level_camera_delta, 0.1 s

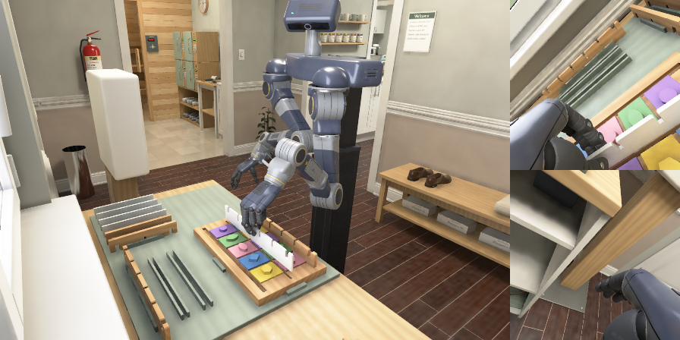R -38 662 1454, 0 100 0, -94 0 -33, 96, tips 15 -12 123, 21 106 124, 4 106 125, -13 107 122, -28 104 102. L 1 496 796, 1 100 -8, 82 4 57, 1, tips 15 -37 125, 24 -53 126, 6 -53 127, -10 -40 60, -20 -38 54. Base. Camera 1448, 0 37 93, 100 -1 0

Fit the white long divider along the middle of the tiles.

R500500500 L500504500500499499499t500493498i500504499m500504498r500500500l501500500 B500500500
